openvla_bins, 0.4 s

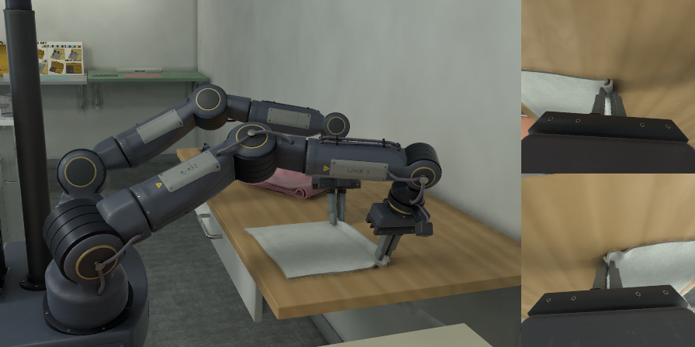R 255 166 1115, -18 81 56, -95 1 -31, 5. L 185 111 1302, 2 100 -7, 95 0 31, 9. Base. Camera 1354, 3 -96 -28

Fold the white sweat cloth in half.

121 112 122 132 131 117 10 121 113 121 131 132 117 15 128 128 128
